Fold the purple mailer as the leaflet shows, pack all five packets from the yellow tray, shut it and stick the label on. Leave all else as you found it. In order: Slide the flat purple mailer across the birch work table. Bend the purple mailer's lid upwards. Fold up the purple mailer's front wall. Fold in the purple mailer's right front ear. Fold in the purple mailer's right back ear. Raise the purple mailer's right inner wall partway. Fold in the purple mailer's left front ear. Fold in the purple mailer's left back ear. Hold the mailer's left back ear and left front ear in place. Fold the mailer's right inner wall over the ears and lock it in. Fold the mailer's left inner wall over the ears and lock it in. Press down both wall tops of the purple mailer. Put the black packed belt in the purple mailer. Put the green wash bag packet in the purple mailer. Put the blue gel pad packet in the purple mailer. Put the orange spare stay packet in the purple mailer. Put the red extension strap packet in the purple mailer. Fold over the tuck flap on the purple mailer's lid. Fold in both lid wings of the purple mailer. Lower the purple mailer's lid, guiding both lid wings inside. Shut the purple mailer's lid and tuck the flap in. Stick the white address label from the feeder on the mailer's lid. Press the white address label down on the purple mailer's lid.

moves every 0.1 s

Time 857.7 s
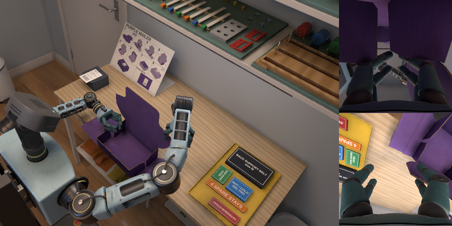C546 R530755455501600501406500534088t519447631i519552632m481553631r481447631e513715381 L456785494571511430570499571011t518514630i519487630m481484630r481517631e353780490

R503511426508534514500
R486526422514525521500
R472537422518519525500
R463544423521514527500
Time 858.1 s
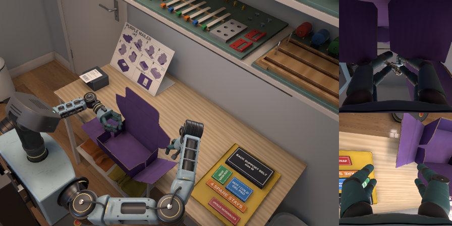C546 R530760435488599512421484559089t519447631i519553632m481553631r481447631e516722352 L456785494571512430570499571011t518514630i519487630m481484630r481517631e353780490

R461544428522512527500
R470532447517509520500
R481518469510505513500
R491507488
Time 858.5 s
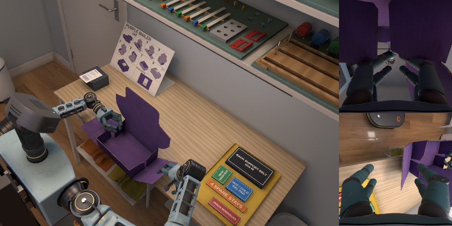C546 R520772415467588534437453561089t519447631i519553632m481553631r481447631e507730325 L456785493571512430570499571011t518514630i519487630m481484630r481517631e353781490

hold
hold
hold
hold
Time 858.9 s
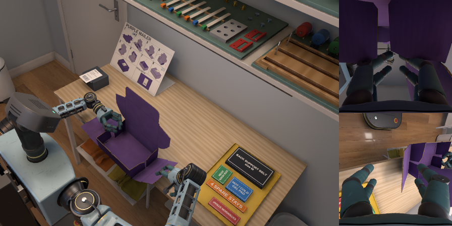C546 R519773413464586536439449561089t519447631i519553632m481553631r481447631e506730324 L456785493571512430570499571011t518514630i519487630m481484630r481517631e353781490

hold
R507521494503500503500
R512541488507500506500
R512556488508500508500 L499506500
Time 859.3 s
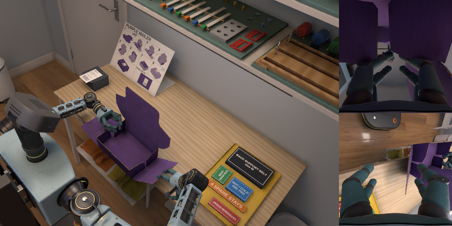C546 R520777412461584538440446559089t519447631i519553632m481553631r481447631e506731324 L456785493571511430570499571011t518514630i519487630m481484630r481517631e353780490

R505558495508500507500
R493547508507500507500
R482531519508500507500
R475509527511501509500
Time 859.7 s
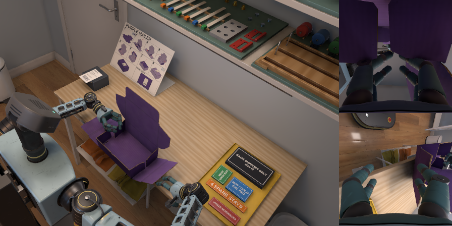C546 R519793413453576546446435553089t519447631i519553632m481553631r481447631e506733325 L456785493571512430570499571011t518514630i519487630m481484630r481517631e353781490

R471492530514501513500
R466482535516501515500
R461480541517500516500
R456481547517500516500e510503515
